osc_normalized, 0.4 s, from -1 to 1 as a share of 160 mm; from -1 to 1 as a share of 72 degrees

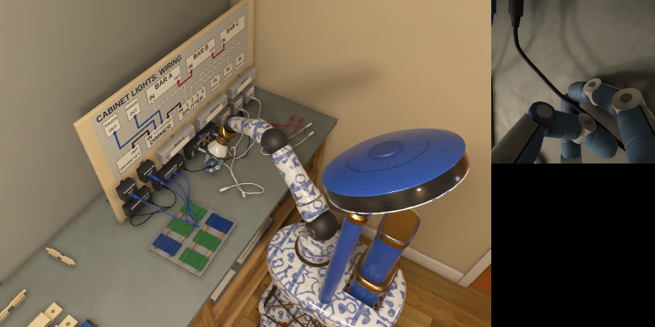R 650 -69 21, 21 54 -82, -31 -76 -58, 10, tips 0 28 100, 6 0 142, -6 0 142. Base. Camera -142 755 1360, 38 -54 -76, -82 -57 0

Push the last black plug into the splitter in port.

[-0.058, -0.034, 0.128, -0.004, 0.006, -0.021, 1.00, 0.000, 0.001, 0.013, 0.000, 0.000, 0.000, 0.000, 0.000, 0.000, 0.000, 0.000, 0.000]
